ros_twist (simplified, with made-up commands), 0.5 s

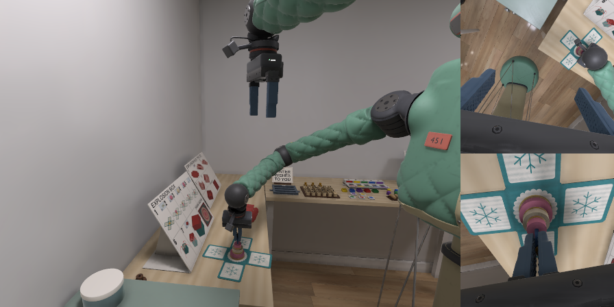R 620 -384 938, -9 -25 -97, 95 -32 0, 5. L 633 -110 1444, 0 0 -100, 0 -100 0, 110. Base. Camera 824 419 1457, -21 -96 -20, -98 21 0

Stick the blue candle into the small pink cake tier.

right_twist: {linear: {x: 0.000, y: -0.006, z: 0.007}, angular: {x: 0.16, y: -0.06, z: 0.00}}
right_gripper: {position: 0.005}
left_twist: {linear: {x: 0.000, y: -0.001, z: 0.000}, angular: {x: 0.00, y: 0.00, z: 0.00}}
left_gripper: {position: 0.110}
cmd_vel: {linear: {x: 0.000, y: 0.000}, angular: {z: 0.000}}
